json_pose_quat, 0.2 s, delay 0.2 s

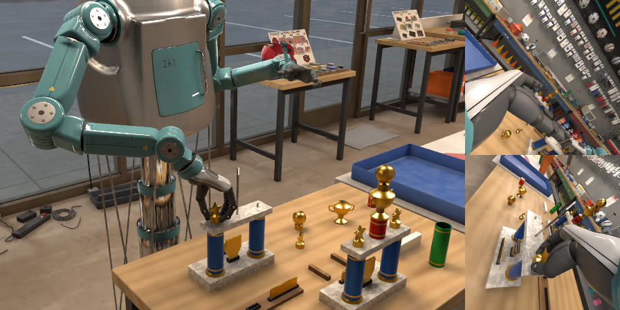R 408 -212 193, -1 0 -100, 71 70 -1, 18, tips 17 30 124, 22 62 125, 4 63 125. L 322 328 429, 24 -97 4, -96 -24 14, 96, tips 15 12 123, 21 -106 124, 4 -106 125. Base. Camera 1087 -1081 781, -55 76 -36, 81 59 1
{"right": {"position": [0.408, -0.212, 0.193], "rotation": [0.006, -0.386, -0.923, 0.002], "gripper": 0.018, "thumb": [0.017, 0.030, 0.124], "index": [0.022, 0.062, 0.125], "middle": [0.004, 0.063, 0.125]}, "left": {"position": [0.322, 0.328, 0.429], "rotation": [0.480, 0.576, -0.388, 0.536], "gripper": 0.096, "thumb": [0.015, 0.012, 0.123], "index": [0.021, -0.106, 0.124], "middle": [0.004, -0.106, 0.125]}, "base": [0.000, 0.000, 0.000]}

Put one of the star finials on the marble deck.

{"right": {"position": [0.410, -0.212, 0.193], "rotation": [0.002, -0.570, -0.822, -0.004], "gripper": 0.003, "thumb": [0.017, 0.044, 0.120], "index": [0.021, 0.053, 0.123], "middle": [0.005, 0.058, 0.123]}}
